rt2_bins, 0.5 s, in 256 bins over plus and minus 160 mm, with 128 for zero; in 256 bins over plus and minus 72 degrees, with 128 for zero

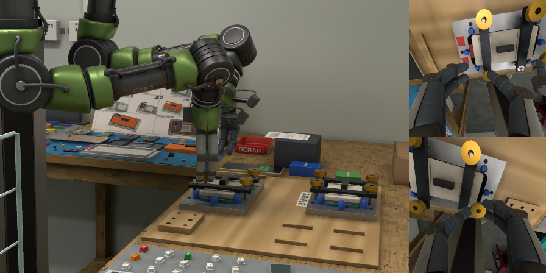R 344 27 80, 1 -1 -100, 34 -94 1, 19, tips 0 -19 145, 12 16 147, -12 18 146. L 342 163 99, 0 0 -100, -23 -97 0, 33, tips 0 25 145, 12 -25 147, -12 -24 147. Base. Camera 669 -1224 411, -25 95 -20, 97 26 3

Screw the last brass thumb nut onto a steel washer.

0 114 144 124 127 128 130 247 128 128 127 128 127 128 128 128 128 143 141 135 128 128 141 189 128 128 128 128 128 128 128 128 128 128 128 128
